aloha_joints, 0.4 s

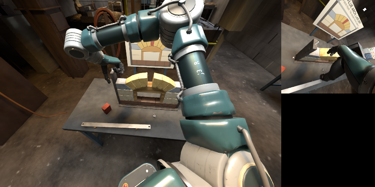R joints 120 22 -116 92 91 -104 117, 552 -115 359, -15 -9 -98, 49 -87 1, 82, tips 15 -2 124, 24 95 125, 6 95 125, -10 40 65, -21 39 60. Torso joints 683. Base. Camera 123 -40 682, 58 -32 -75, -48 -88 0
[2.100, 0.379, -2.028, 1.602, 1.582, -1.818, 2.047, 0.85, 0.015, -0.002, 0.124, 0.024, 0.095, 0.125, 0.006, 0.095, 0.125, -0.010, 0.040, 0.065, -0.021, 0.039, 0.060, 0.683, 0.000, 0.000, 0.000]

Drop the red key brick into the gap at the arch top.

[1.928, 0.102, -2.019, 1.317, 1.579, -1.788, 2.110, 0.85, 0.015, -0.002, 0.124, 0.024, 0.096, 0.125, 0.006, 0.096, 0.125, -0.010, 0.040, 0.066, -0.021, 0.040, 0.059, 0.683, 0.000, 0.000, 0.000]
